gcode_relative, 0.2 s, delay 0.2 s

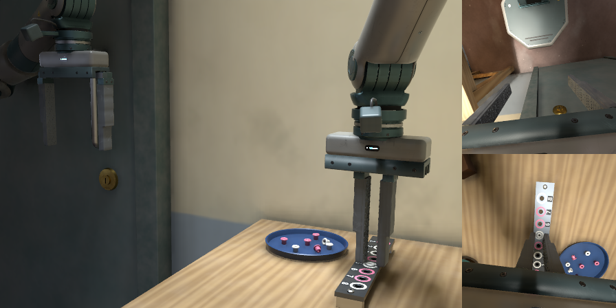R 343 -580 33, 1 0 -100, 8 100 0, 17. L 361 -24 155, 0 0 -100, 0 100 0, 128. Camera -318 -693 269, 88 44 -15, 45 -89 1

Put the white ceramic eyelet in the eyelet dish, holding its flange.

T1 G91 G1 X-0.3 Y-0.1 Z-0.6
